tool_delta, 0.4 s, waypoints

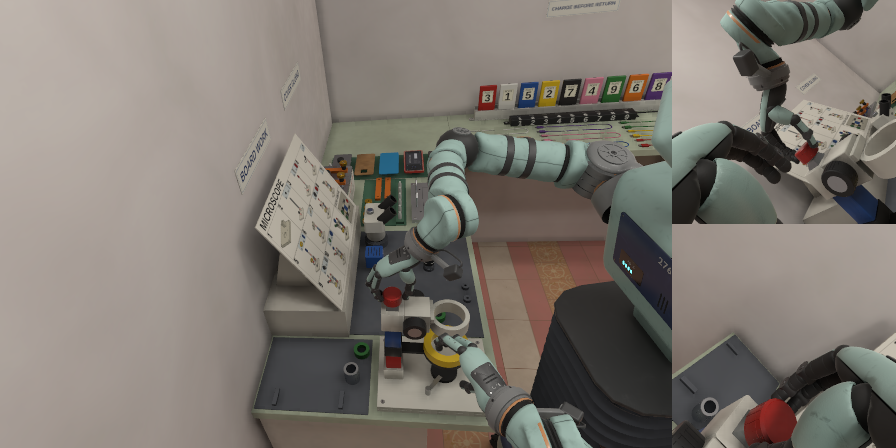R 34 609 541, -2 100 1, -100 -2 9, 34, tips 13 16 104, 18 62 106, 4 63 105. L 117 609 385, -30 77 56, 35 64 -69, 54, tips 12 -6 105, 17 -73 105, 3 -73 105. Base. Camera 1681, -8 62 78, 99 12 0

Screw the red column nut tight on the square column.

R499499500500499407509t500496500i500505500m500503500 L500501500500500500501t500500500i500500500m500500500 B500500500
